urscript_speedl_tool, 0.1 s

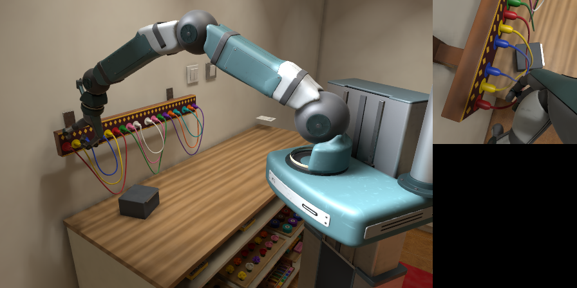R -454 375 950, -77 61 -17, 48 74 47, 28, tips 15 15 108, 17 73 109, 6 44 74. Base. Camera 1506, 0 37 93, 100 0 0

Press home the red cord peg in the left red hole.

speedl(in_tool([-0.183, -0.034, -0.151, 0.00, -0.08, 0.00]), a=5)
rq_move(172)
set_thumb([0.000, 0.000, 0.000])
set_index([0.000, 0.012, -0.001])
set_middle([0.000, 0.000, 0.000])
set_base([0.000, 0.000, 0.00])
